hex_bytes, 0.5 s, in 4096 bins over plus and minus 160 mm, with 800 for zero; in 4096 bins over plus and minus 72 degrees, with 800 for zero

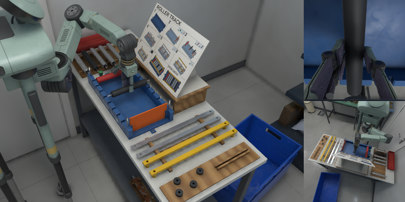R -98 966 1132, 0 100 1, 53 1 -85, 31. Base. Camera 1076, 1 68 73, 100 -1 0

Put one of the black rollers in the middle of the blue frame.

7F48228DB7F77FF80FD52800800800
